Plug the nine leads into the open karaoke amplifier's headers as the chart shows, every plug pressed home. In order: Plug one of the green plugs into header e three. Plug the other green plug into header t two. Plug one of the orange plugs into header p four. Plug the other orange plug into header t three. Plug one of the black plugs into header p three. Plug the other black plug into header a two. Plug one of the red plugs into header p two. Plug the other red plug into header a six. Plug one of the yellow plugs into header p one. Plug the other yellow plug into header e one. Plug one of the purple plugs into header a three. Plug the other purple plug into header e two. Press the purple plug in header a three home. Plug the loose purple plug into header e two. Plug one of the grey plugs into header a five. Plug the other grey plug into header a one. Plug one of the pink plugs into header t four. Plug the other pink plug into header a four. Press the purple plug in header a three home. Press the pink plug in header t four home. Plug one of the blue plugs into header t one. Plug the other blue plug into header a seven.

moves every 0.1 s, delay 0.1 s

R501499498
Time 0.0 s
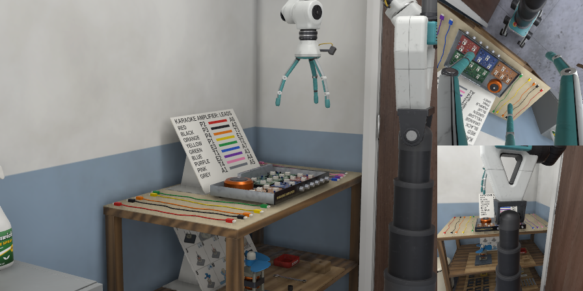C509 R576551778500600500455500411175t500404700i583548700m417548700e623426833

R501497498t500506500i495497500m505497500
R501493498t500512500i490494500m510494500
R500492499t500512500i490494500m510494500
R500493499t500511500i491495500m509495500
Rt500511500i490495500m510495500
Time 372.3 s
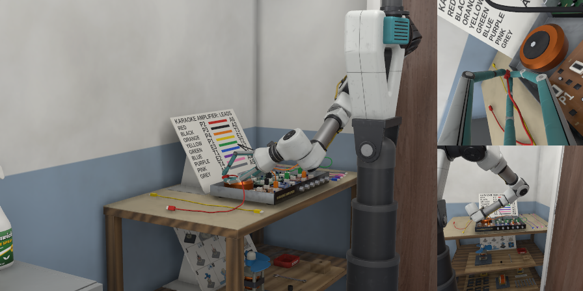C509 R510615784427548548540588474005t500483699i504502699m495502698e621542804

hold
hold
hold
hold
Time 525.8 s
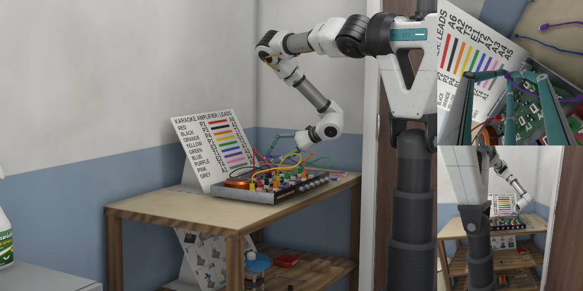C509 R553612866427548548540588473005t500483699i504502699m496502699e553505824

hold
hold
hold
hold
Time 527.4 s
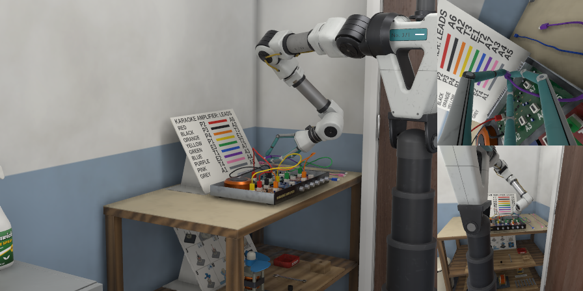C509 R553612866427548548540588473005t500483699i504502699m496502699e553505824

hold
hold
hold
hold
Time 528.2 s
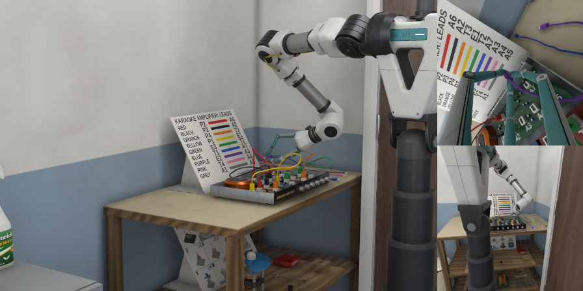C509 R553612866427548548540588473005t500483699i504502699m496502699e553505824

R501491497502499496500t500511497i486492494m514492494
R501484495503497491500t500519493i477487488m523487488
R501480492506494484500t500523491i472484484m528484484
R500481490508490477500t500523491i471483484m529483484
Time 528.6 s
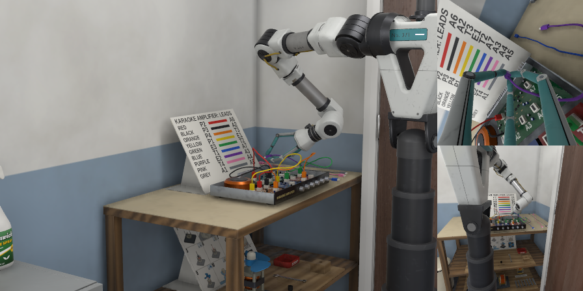C509 R553611865428550548543587475004t500484699i504502698m496502699e551503823

R500483487509487471500
R500485486509484468500
R500487484509482467500
R500489484508480467500
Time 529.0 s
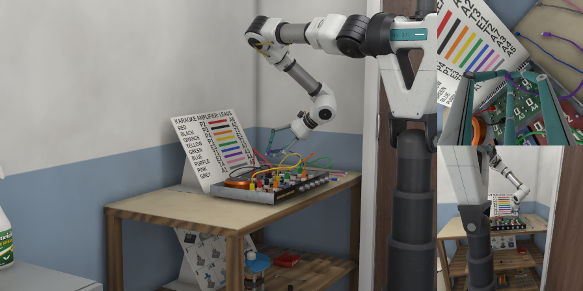C509 R554606862439565545569572489003t500485698i503502698m496502698e541491814

R500491483508479467500
R500493483507477468500
R500494482506476469500
R500495482504475470500
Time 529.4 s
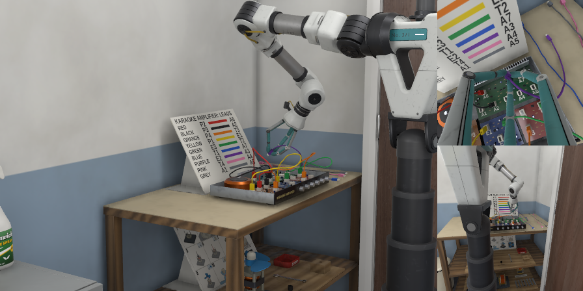C509 R555605856456581539590542513003t500485698i503502698m496502698e532480800

R499497481503474471500
R499498481502472471500
R499500481501471472500
R499501481500471473500
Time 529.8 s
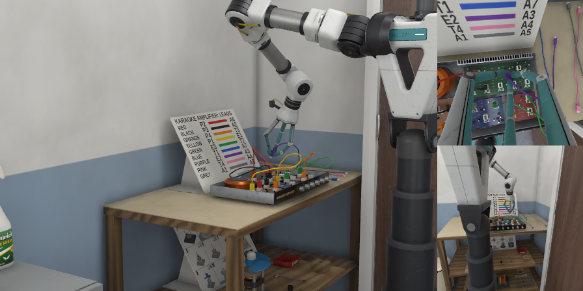C509 R555604850474591532590511541003t500485698i503502698m496502698e525475786

R499505482499470474500
R499510483497471476500
R500521487497475481500
R501530491498481487500
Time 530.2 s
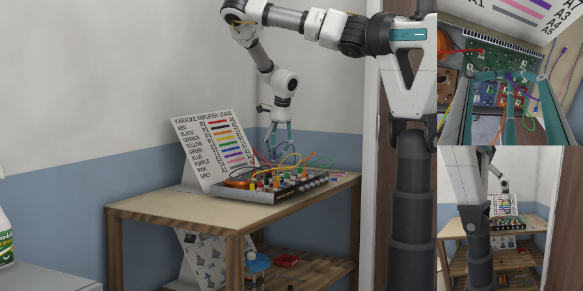C509 R556606843493596525571488569003t500485698i503502698m496502698e521474774

R502533495499489493500
R502528498
R502517499
hold
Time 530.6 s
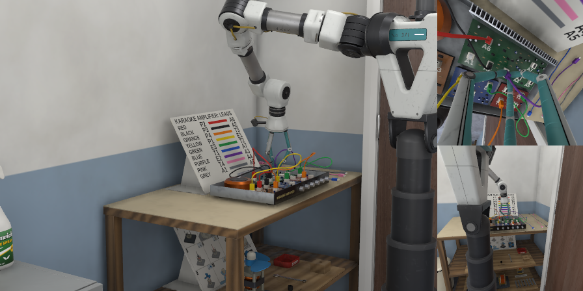C509 R556616841500597523557482580003t500485698i503502698m496502698e520479776

hold
hold
hold
hold
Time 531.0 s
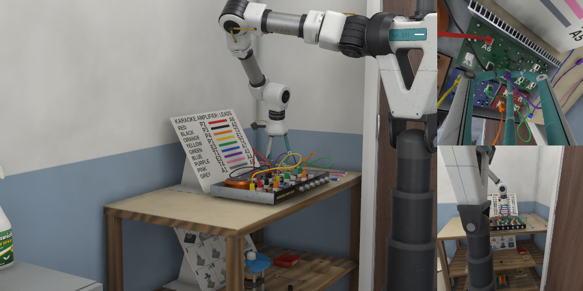C509 R556618841500597523557481580003t500485698i503502698m496502698e520481777

hold
hold
hold
R503499500
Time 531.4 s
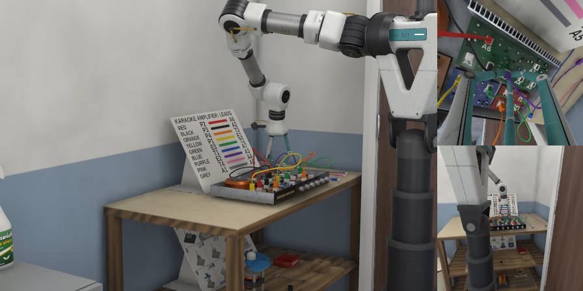C509 R556618841500597523557481580003t500485698i503502698m496502698e520481777

hold
hold
hold
hold
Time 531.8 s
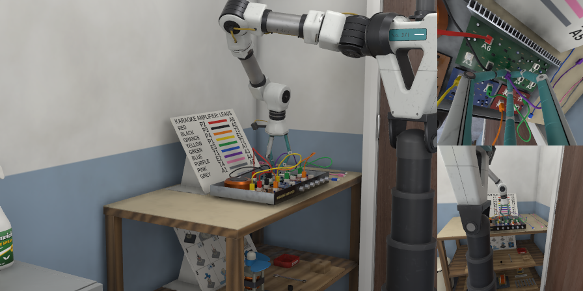C509 R556618841500597523557481580003t500485698i503502698m496502698e520481777

R504499502495496501500t500526489i467481480m533481480
R506499504490493502500t500527489i466480480m534480480
R507500505490493502500i466480479m534480479
R505501503
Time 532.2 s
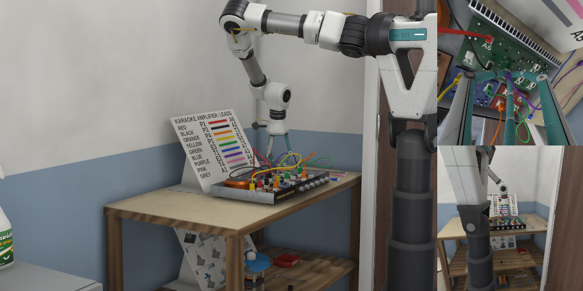C509 R557618841499598519554485583003t500485698i503502698m496502698e521481779

R503502500
R501503499
R501504499
R501506499
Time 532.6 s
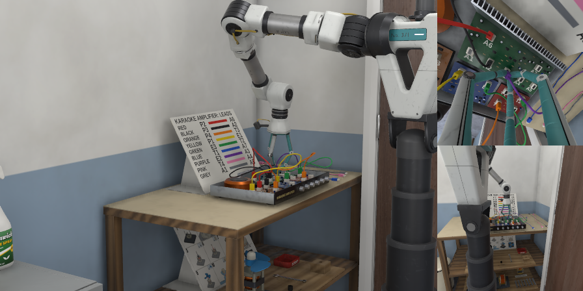C509 R557619842497599513552490585003t500486698i503503698m496503698e522482783

R501507499
R502509499
R502510499
R503511499
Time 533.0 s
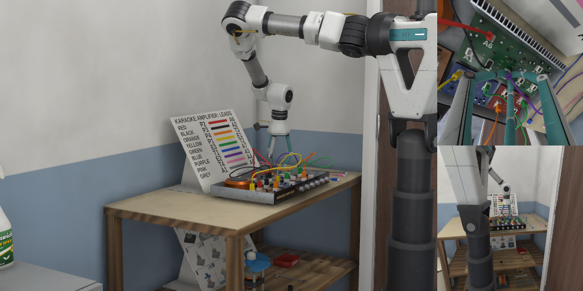C509 R557620842497599513551490585003t500487697i504503698m497503698e522483784

R504511499
hold
R504506499
hold
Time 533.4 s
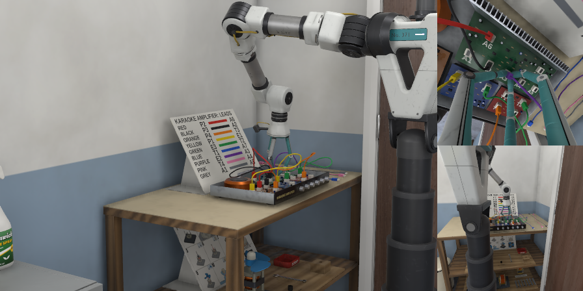C509 R557622842496599513551491585002t500487697i504503698m497503698e523483785

hold
R504505498502500503500
R504504497504500507500
R505504497506500510500
R506504497507500511500
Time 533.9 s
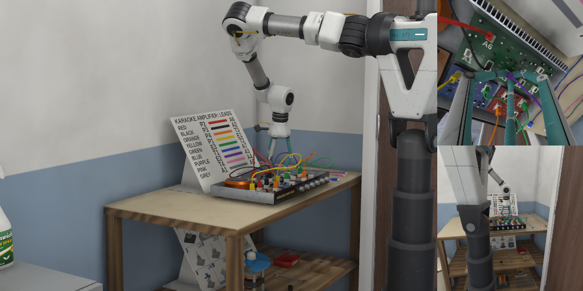C509 R557622842494599515552490585002t500487697i504504698m497504698e523483786

R507504496507500512500
R507504496507500511500
R505504498
hold
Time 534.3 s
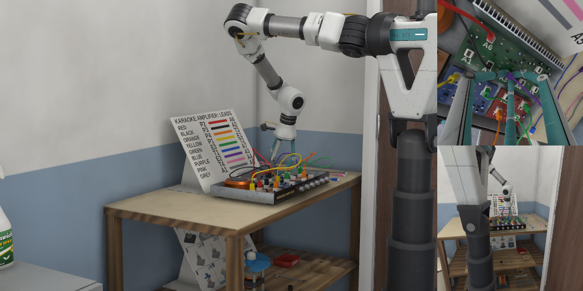C509 R557622842482596523553490584003t500487697i504504698m497504698e524485789

R502503500500499500500
R502503500500500499500
hold
hold
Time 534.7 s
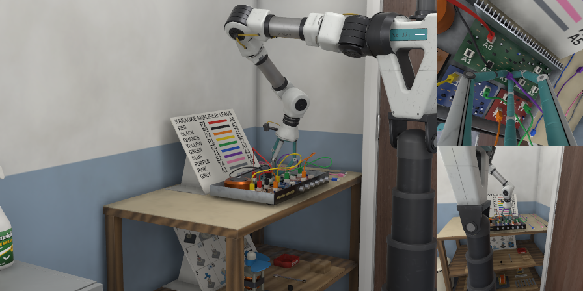C509 R557622842479595524553490584002t500487697i504503698m497503698e525486790

hold
hold
hold
hold
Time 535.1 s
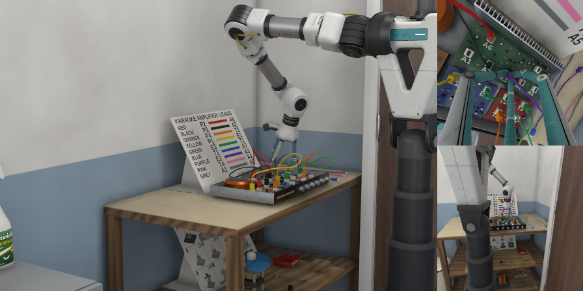C509 R557622842479595525553490584002t500487697i504503698m497503698e525486789

hold
hold
hold
hold
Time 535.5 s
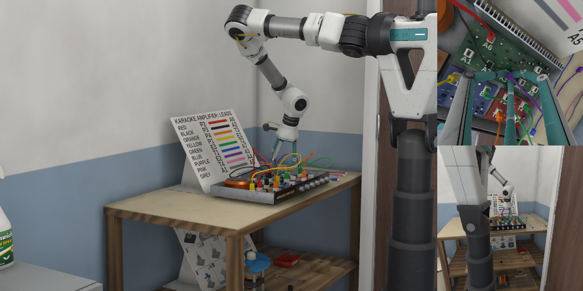C509 R557622842479595525553490584002t500487697i504503698m497503698e525486789

hold
hold
hold
hold
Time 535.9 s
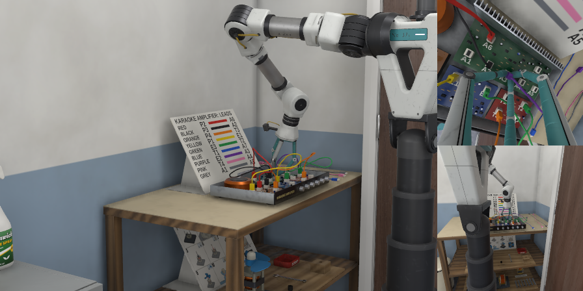C509 R557622842479595525553490584002t500487697i504503698m497503698e525486789

hold
R502502500
R502501499t500517495i476485488m523485488
R502500499t500506499i492495497m508495497
R502500499500499500500t500499500i501500500m499500500
Ri501500500m499500500
R501500499t500500499
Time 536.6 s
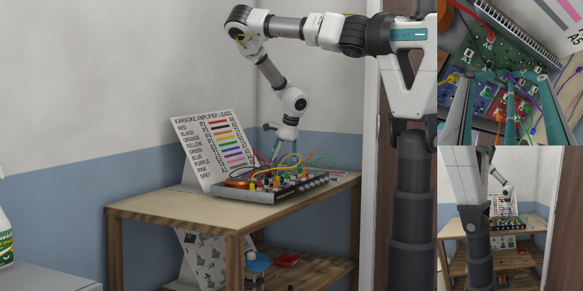C509 R557622841479595525553490584006t500485697i505505699m496504699e524485789

hold
R501498498i499499499
R500498498498501498500m501499499
R500497499496501496500
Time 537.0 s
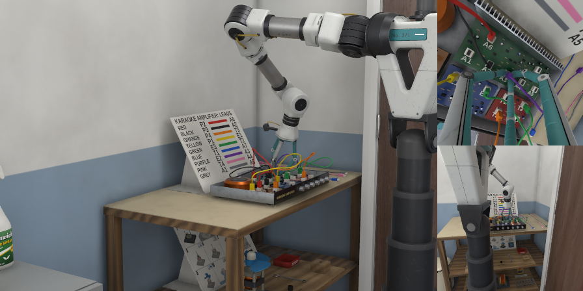C509 R557622841479595524552490585008t500484697i506505699m495505699e524485789

R498496500494502492500i498498499
R498494500492502490500
R497493501491503487500m502497499
R497493502490503487500t500502500
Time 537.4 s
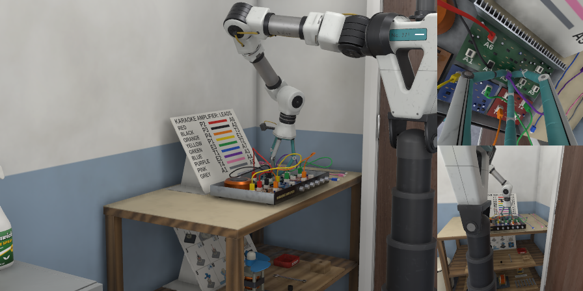C509 R557621841486597519553491584008t500484697i506505699m495506699e524483787

R497494502491503487500i498497499
R498494502492502489500i497497499e497503494
R499496501495501492500e498504497
Rm503497499
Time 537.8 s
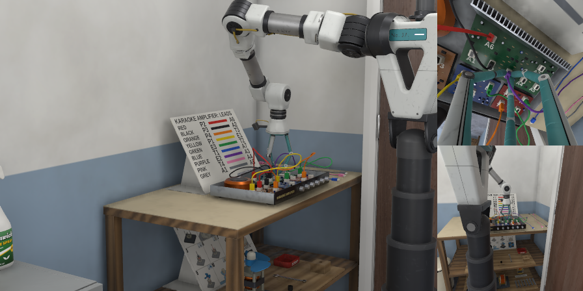C509 R557620841500600508555493583008t500484697i506505699m495505699e523481784

Rm502499499
Rt500503499m501499500
hold
hold
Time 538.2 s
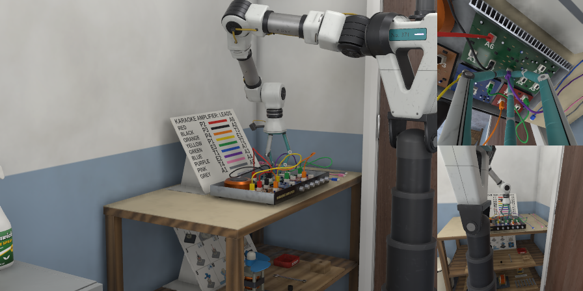C509 R557620841504600506555493583008t500484697i506505699m495505699e523481784

Rt500503499i497497498
Rm502499499
hold
hold
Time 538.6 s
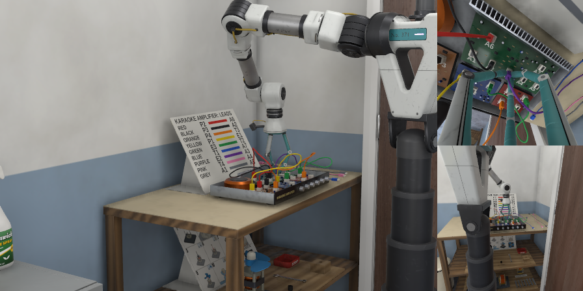C509 R557620841504600506555493583007t500485697i505505699m494505699e522481784

Rt500498501i499497499m498499500
Rt500494502i498497500
Ri498497501
Rt500504499i494496498m508495497
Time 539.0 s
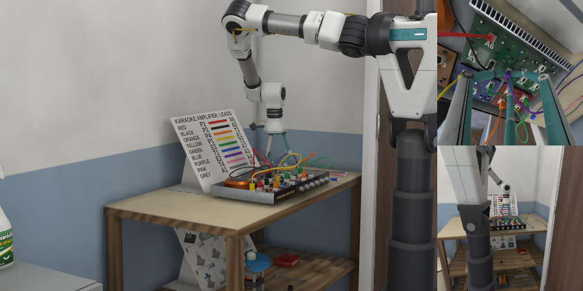C509 R557620841504600506555493583009t500482698i505503698m493504699e522481784

Rt500518495i481489490m522487490
Rt500528490i469483481m534481481
Rt500528489i467482480m535480480
R502498500t500527489m534480480
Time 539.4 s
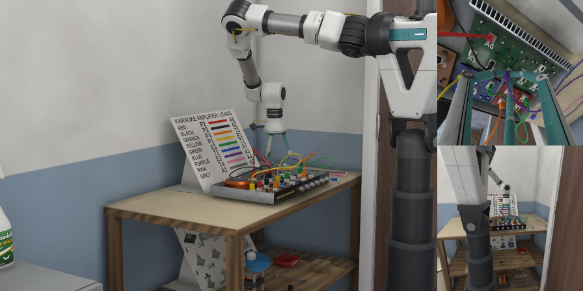C509 R557620841504600506555493583004t500484698i503501698m496502698e522481784

R503498501
hold
hold
hold
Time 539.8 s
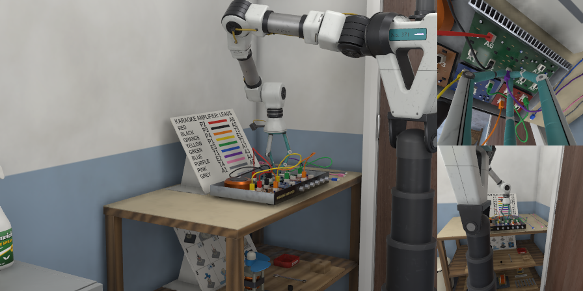C509 R557619841504600506555493583003t500485697i503501698m496502698e523481784

hold
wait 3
R500498500499501497500
R499498500498502493500
R498498501497502489500
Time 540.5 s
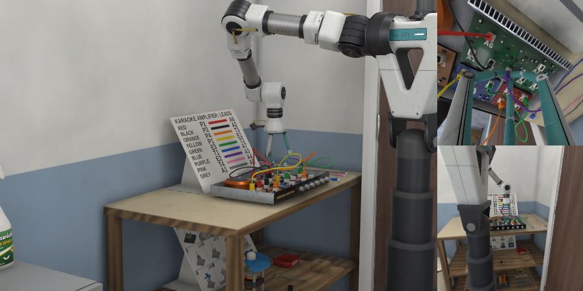C509 R557619841505600505555493583003t500485697i503501698m496502698e522482784

R497499501496502486500
R498499502495503484500
R498499502495503483500
R498500502495503483500
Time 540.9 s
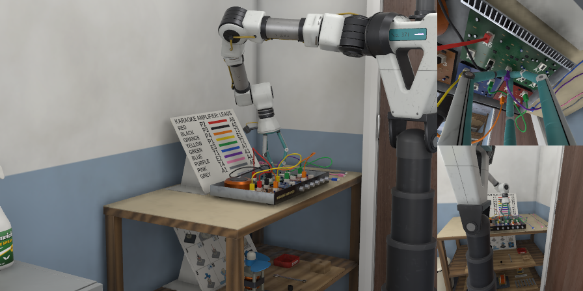C509 R557619842520598500556489582003t500485697i503501698m496502698e519488778

R498500502496503483500
R498501502496503485500
R499500502497503487500
R500500501
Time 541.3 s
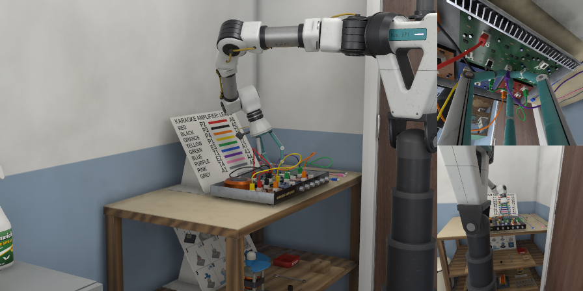C509 R557619842538592494556483581003t500485697i503501698m496502698e518498774

hold
R501499500500500499500
hold
hold
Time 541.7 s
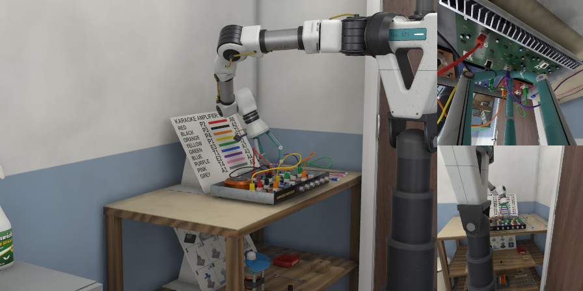C509 R557619842543590492556481581003t500485697i503501698m496502698e518502774

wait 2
R502499499t500530487i463479476m538478476
R503499499500499500500t500531487i462478475m539477475
R503500499
R502501500t500531487
R502503500e502504508
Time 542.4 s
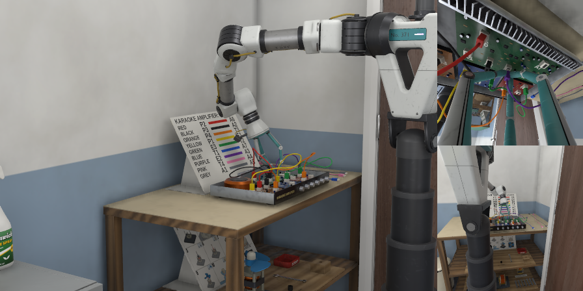C509 R557620842543590492555480581002t500485697i503502698m496502698e517502773

R501504500
R502505500
R502505500
R502506500m540477474
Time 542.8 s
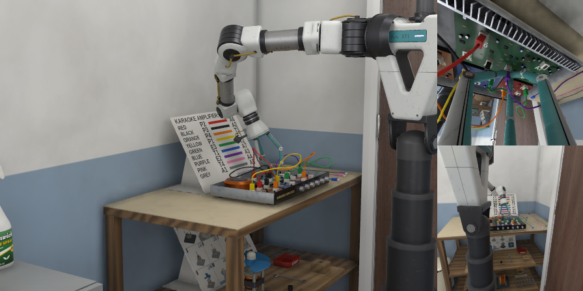C509 R557621842543590492555481581002t500486697i502502698m496503698e518502774

R502508500
R502509500
R502509500
hold
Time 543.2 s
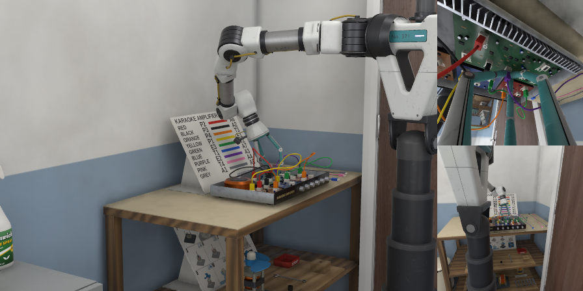C509 R557622842543590492555481581002t500486696i503502698m496503698e518503775

hold
Rt500529488
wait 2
R502506500t500531487i460476472m541475472
R501507500m542474472
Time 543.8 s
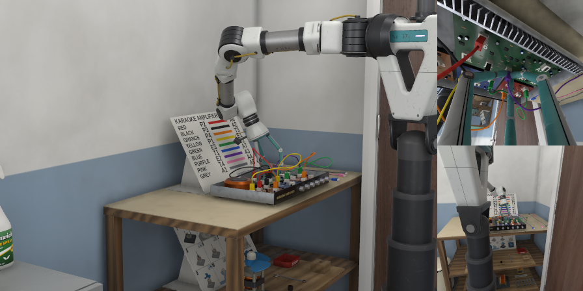C509 R557622842543590492555481581002t500487696i503503698m496504698e518503775

hold
R501508500i460475472
R502509500
hold
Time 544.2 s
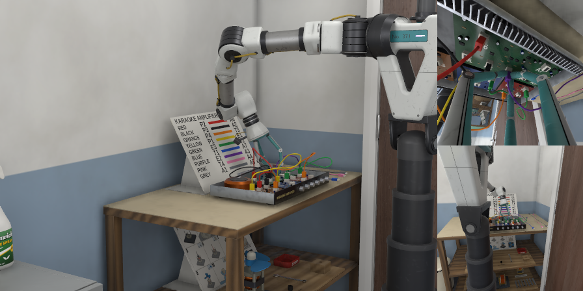C509 R557622842543590492555481581002t500487696i502503698m496504698e518503775

R502509501m542474471
hold
hold
R502504500t500527489i463476475m539475474
R502500500500500500500t500523492i468479480m534478479
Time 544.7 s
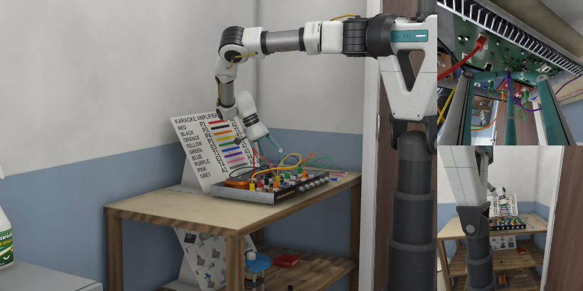C509 R557622842543590492555481581002t500488695i502504698m496504698e518504775

R502499499t500517495i477485486m525484486
Rt500505500i496496496m505495496
Rt500497503i510504501m491504501
Rt500496503i511505501m489504501
